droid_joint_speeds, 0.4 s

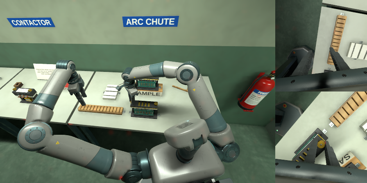R joints 140 -15 -126 77 -26 69 133, 520 176 149, 0 1 -100, 95 31 0, 24. L joints -17 128 34 89 126 -101 -70, 498 483 278, 0 0 -100, 100 0 0, 60. Torso joints 565. Base. Camera -109 203 923, 68 -8 -73, -18 -98 -6

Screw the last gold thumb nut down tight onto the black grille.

[-0.01, 0.00, 0.01, -0.01, -0.01, 0.01, -0.03, 0.72, 0.00, 0.00, 0.00, 0.00, 0.00, 0.00, 0.00, 0.53, 0.000, 0.000, 0.000, 0.000]
